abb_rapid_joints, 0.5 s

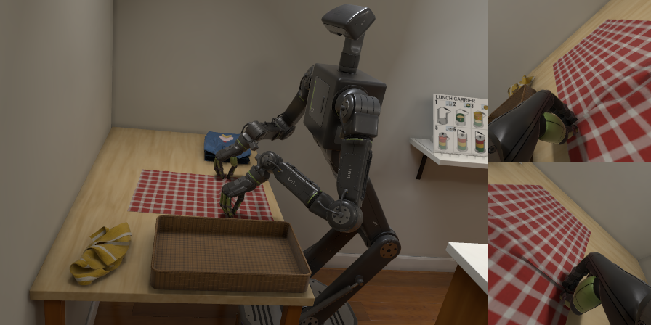R joints 11 34 -47 124 1 -81 55, 379 -136 15, 1 -1 -100, 100 1 1, 6, tips 15 27 123, 21 46 124, 4 49 124, -13 47 122, -28 49 109. L joints 4 31 -39 125 -2 -81 49, 378 144 16, 3 1 -100, -100 -1 -3, 0, tips 14 -36 125, 22 -50 126, 4 -49 125, -12 -47 122, -28 -49 109. Torso joints 443. Base. Camera 584 1421 722, -16 -91 -38, -98 12 13
T_ROB_R: MoveAbsJ [11.1,34.5,-46.9,124.1,1.0,-81.5,54.9], vmax, fine, tool0;
T_ROB_R: g_MoveTo 5.7;
T_ROB_R: Set_thumb [15.1,26.9,123.4];
T_ROB_R: Set_index [20.7,46.3,124.1];
T_ROB_R: Set_middle [4.1,48.9,124.5];
T_ROB_R: Set_ring [-12.7,46.9,121.6];
T_ROB_R: Set_little [-27.9,48.9,109.3];
T_ROB_L: MoveAbsJ [4.4,30.6,-39.0,124.9,-2.0,-80.8,48.6], vmax, fine, tool0;
T_ROB_L: g_MoveTo 0.0;
T_ROB_L: Set_thumb [14.4,-35.5,125.0];
T_ROB_L: Set_index [21.7,-50.3,125.6];
T_ROB_L: Set_middle [3.9,-49.3,125.4];
T_ROB_L: Set_ring [-12.4,-46.9,122.1];
T_ROB_L: Set_little [-28.0,-49.0,109.4];
Set_torso [442.5];
Set_base [0.0,0.0,0.0];

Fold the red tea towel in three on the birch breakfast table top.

T_ROB_R: MoveAbsJ [11.4,34.3,-46.9,123.3,1.1,-81.1,54.8], vmax, fine, tool0;
T_ROB_R: g_MoveTo 0.0;
T_ROB_R: Set_thumb [15.4,37.3,122.2];
T_ROB_R: Set_index [20.1,41.0,122.1];
T_ROB_R: Set_middle [4.1,44.9,124.2];
T_ROB_R: Set_ring [-12.6,47.5,121.6];
T_ROB_R: Set_little [-27.8,49.6,109.3];
T_ROB_L: MoveAbsJ [4.7,30.4,-39.1,123.9,-1.9,-80.3,48.4], vmax, fine, tool0;
T_ROB_L: Set_thumb [16.4,-49.9,120.5];
T_ROB_L: Set_index [20.5,-42.0,122.2];
T_ROB_L: Set_middle [4.2,-46.4,123.9];
T_ROB_L: Set_ring [-12.4,-47.6,122.0];
T_ROB_L: Set_little [-27.5,-49.3,109.4];
Set_base [-0.1,0.0,0.0];
